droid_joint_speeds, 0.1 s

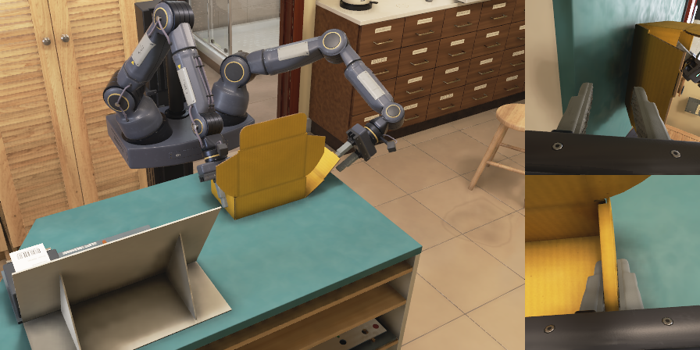R joints -50 51 -41 108 -1 4 23, 549 -72 909, 57 0 -82, 1 -100 0, 9. L joints 46 56 31 62 11 84 -26, 537 303 929, 0 -86 -51, 0 -51 86, 39. Torso joints 519. Base. Camera 1795 -643 1884, -74 40 -54, 47 88 2

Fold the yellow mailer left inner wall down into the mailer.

[0.00, 0.00, 0.00, 0.00, 0.00, 0.00, 0.00, 0.94, -0.04, 0.02, 0.00, -0.02, 0.00, -0.01, 0.02, 0.65, 0.000, 0.000, 0.000, 0.00]
